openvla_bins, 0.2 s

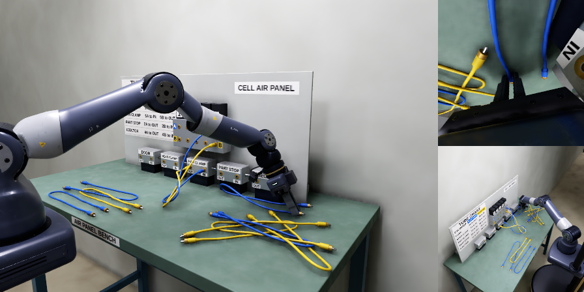R 225 191 948, 45 89 0, 36 -19 91, 12. Base. Camera 390, -1 -98 -20

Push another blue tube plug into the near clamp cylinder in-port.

128 128 128 128 128 128 0 128 128 128
